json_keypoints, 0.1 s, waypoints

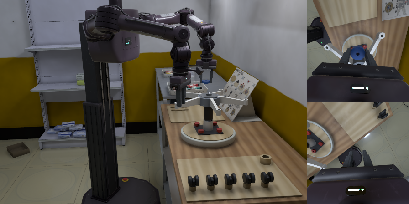R 518 -258 310, 1 1 -100, -7 -100 -1, 29. L 490 226 291, 0 0 -100, 98 21 0, 44. Base. Camera 938 -1384 693, -42 86 -30, 90 43 -3
{"right": {"points": [517.3, -258.8, 429.7, 519.8, -233.6, 309.9, 516.2, -282.8, 309.6]}, "left": {"points": [490.2, 226.1, 411.3, 521.5, 233.1, 291.3, 458.8, 219.8, 291.3]}, "base": [0.0, 0.0, 0.000]}

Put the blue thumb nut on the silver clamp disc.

{"right": {"points": [517.1, -258.9, 430.4, 519.7, -233.5, 310.6, 516.1, -282.7, 310.2]}, "left": {"points": [529.2, 151.9, 428.8, 542.3, 175.3, 308.7, 514.6, 128.8, 308.8]}, "base": [0.2, 0.4, -0.001]}
